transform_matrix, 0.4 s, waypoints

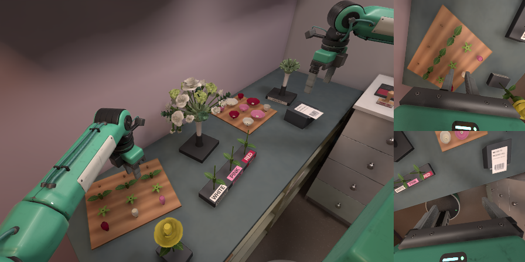R 450 -363 336, 0 0 -100, 0 -100 0, 110. L 639 278 161, 0 -1 -100, -94 -34 1, 27. Base. Camera 177 345 687, 62 -43 -65, -59 -80 -3
right matrix: 1.000 0.000 -0.002 0.450 0.000 -1.000 0.001 -0.363 -0.002 -0.001 -1.000 0.336; gripper: 0.110
left matrix: 0.339 -0.941 -0.002 0.639 -0.941 -0.338 -0.013 0.278 0.012 0.007 -1.000 0.161; gripper: 0.027
base: 0.000 0.000 0.000

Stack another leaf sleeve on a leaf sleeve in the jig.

right matrix: 1.000 0.000 -0.001 0.450 0.000 -1.000 0.001 -0.362 -0.001 -0.001 -1.000 0.336
left matrix: -0.143 -0.990 0.004 0.728 -0.990 0.143 -0.009 0.397 0.009 -0.005 -1.000 0.085
